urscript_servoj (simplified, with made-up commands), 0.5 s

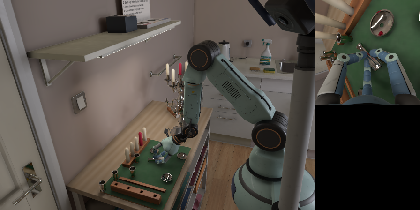R joints 11 37 135 152 39 3, 474 -25 30, 64 16 -75, -73 -19 -66, 11, tips 0 -10 145, 14 7 147, -14 7 147. Torso joints 309. Base. Camera 82 816 775, 37 -82 -43, -92 -39 -4
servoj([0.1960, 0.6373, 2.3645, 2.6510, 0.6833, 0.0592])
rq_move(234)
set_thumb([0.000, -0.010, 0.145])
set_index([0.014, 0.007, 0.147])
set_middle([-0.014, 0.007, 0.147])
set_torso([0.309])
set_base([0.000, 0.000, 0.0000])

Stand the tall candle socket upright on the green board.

servoj([0.1962, 0.5760, 2.3770, 2.6199, 0.6379, 0.0981])
rq_move(255)
set_thumb([0.000, -0.002, 0.141])
set_index([-0.006, 0.001, 0.136])
set_middle([0.006, 0.000, 0.136])
